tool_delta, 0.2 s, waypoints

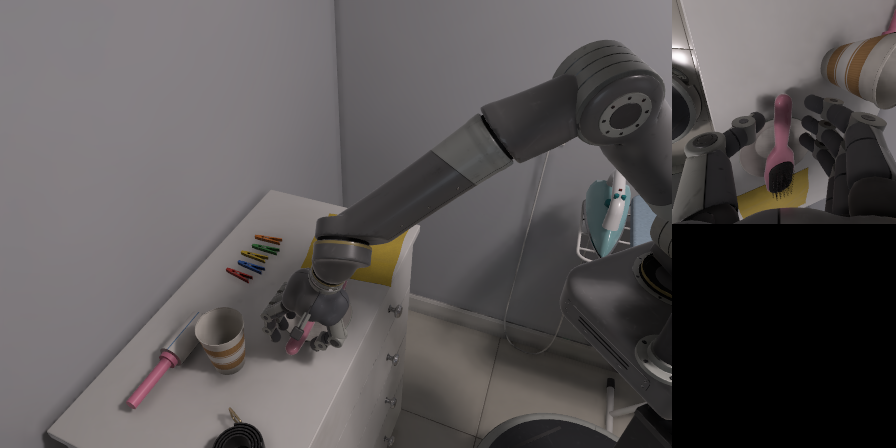R -101 757 605, -33 93 15, -85 -36 38, 50, tips 0 -38 176, 30 35 178, 0 35 178, -30 35 178. Camera 829, -3 63 77, 100 4 0

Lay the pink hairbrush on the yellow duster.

R499499521500500500492t500505499i500497500m500497500r500497500
